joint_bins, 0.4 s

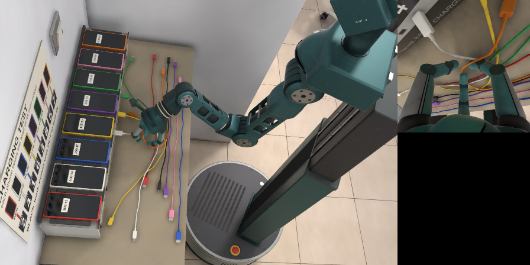R joints -13 6 119 32 -79 148, 454 171 28, 16 21 -97, -58 -77 -26, 24, tips 0 -20 152, 17 10 153, -17 10 153. Torso joints 663. Base. Camera 205 733 1228, 7 -49 -87, -89 -41 17

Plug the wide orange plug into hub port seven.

128 128 128 128 128 128 11 128 133 128 123 125 128 133 125 128 128 128 128 128
